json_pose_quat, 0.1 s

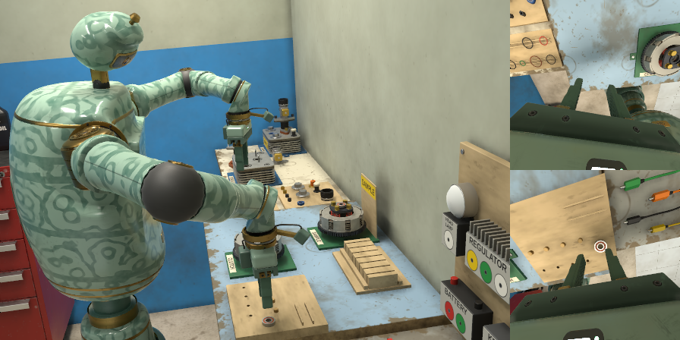R 363 -299 917, 1 0 -100, -2 -100 0, 38. L 388 221 1045, 0 0 -100, -34 -94 0, 45. Base. Camera 242 -1300 1519, 11 94 -31, 99 -14 -7
{"right": {"position": [0.363, -0.299, 0.917], "rotation": [0.002, 1.000, -0.010, 0.006], "gripper": 0.038}, "left": {"position": [0.388, 0.221, 1.045], "rotation": [0.001, -0.985, 0.174, 0.000], "gripper": 0.045}, "base": [0.000, 0.000, 0.000]}

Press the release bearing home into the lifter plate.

{"right": {"position": [0.361, -0.312, 0.910], "rotation": [0.006, 1.000, -0.001, 0.004]}, "left": {"rotation": [0.001, -0.985, 0.174, 0.001]}}
